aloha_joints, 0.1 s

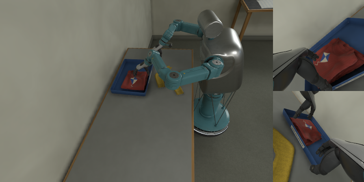R joints 107 31 -81 113 62 -80 63, 544 -51 112, -1 0 -100, 94 35 0, 42, tips 15 18 124, 21 75 126, 4 75 125. L joints 111 39 -89 101 60 -81 72, 628 179 107, -1 0 -100, -99 -15 1, 96, tips 15 9 124, 21 -102 125, 4 -102 125. Torso joints 162. Base. Camera 337 1142 962, 25 -65 -72, -96 -23 -12
[1.941, 0.687, -1.554, 1.761, 1.054, -1.420, 1.259, 1.00, 0.015, 0.009, 0.124, 0.021, -0.102, 0.125, 0.004, -0.102, 0.125, 1.861, 0.542, -1.419, 1.980, 1.083, -1.401, 1.092, 0.43, 0.015, 0.018, 0.124, 0.021, 0.075, 0.126, 0.004, 0.075, 0.125, 0.162, 0.000, 0.000, 0.000]

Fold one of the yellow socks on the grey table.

[1.941, 0.687, -1.554, 1.760, 1.054, -1.419, 1.258, 0.99, 0.015, 0.009, 0.125, 0.021, -0.102, 0.126, 0.004, -0.102, 0.125, 1.856, 0.534, -1.419, 1.938, 1.083, -1.385, 1.061, 0.43, 0.015, 0.018, 0.124, 0.021, 0.075, 0.126, 0.004, 0.075, 0.125, 0.162, -0.009, 0.000, 0.000]
